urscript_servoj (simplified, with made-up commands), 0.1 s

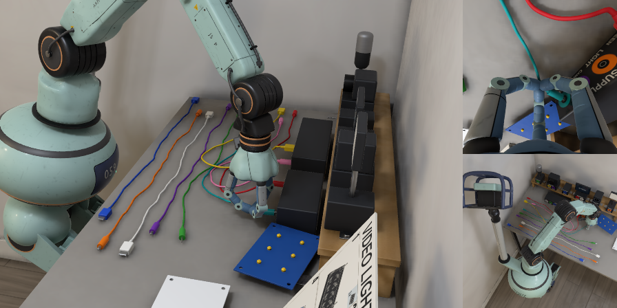R joints 27 32 96 8 42 -33, 451 -238 22, 2 0 -100, 100 2 2, 0, tips 0 -7 134, 6 4 133, -7 2 132. Torso joints 180. Base. Camera 603 -1222 652, -18 88 -45, 98 22 3
servoj([0.4676, 0.5557, 1.6691, 0.1370, 0.7325, -0.5842])
rq_move(255)
set_thumb([0.000, -0.007, 0.134])
set_index([0.006, 0.004, 0.133])
set_middle([-0.007, 0.002, 0.132])
set_torso([0.180])
set_base([0.000, 0.000, 0.0000])

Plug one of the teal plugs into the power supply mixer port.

servoj([0.4622, 0.5670, 1.6317, 0.1390, 0.7507, -0.5772])
rq_move(205)
set_thumb([0.000, 0.017, 0.110])
set_index([-0.023, -0.014, 0.097])
set_middle([0.022, -0.012, 0.098])
set_base([0.000, 0.000, -0.0002])
